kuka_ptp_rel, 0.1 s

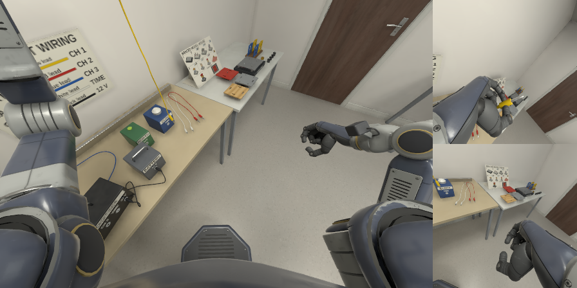R joints 85 46 -47 124 72 -102 19, 372 -298 306, 1 34 -94, 100 0 1, 9, tips 18 30 106, 18 64 108, 6 43 74, -10 40 66, -22 39 60. L joints 30 94 -15 74 54 -87 78, 612 200 703, 47 -81 -34, -87 -50 0, 2, tips 18 -34 106, 20 -57 108, 6 -45 63, -10 -43 56, -22 -42 51. Torso joints 669. Base. Camera 105 -2 701, 58 -1 -81, -2 -100 0

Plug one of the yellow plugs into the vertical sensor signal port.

R: GRIP(9.0)
L: GRIP(0.0)
SET_base({forward 3.0, left -2.0, turn_left 1.15})
